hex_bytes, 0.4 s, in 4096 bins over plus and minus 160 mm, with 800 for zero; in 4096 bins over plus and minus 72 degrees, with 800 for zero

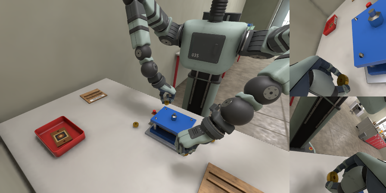R 119 394 567, 0 100 0, 100 0 8, 11, tips 12 22 104, 13 54 106, 5 37 57, -8 34 51. L 137 391 283, 1 100 0, 100 -1 2, 11, tips 13 -22 104, 13 -54 105, 5 -36 58, -8 -34 52. Base. Camera 1239, 1 54 84, 100 -2 0

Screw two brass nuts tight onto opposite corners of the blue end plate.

57272551A803807466FFF80D7FD8018037F38048018017DE8008077E7A8B89151E7FF80454FFFF8008008008008008008017FF7DE8008007E7800800800
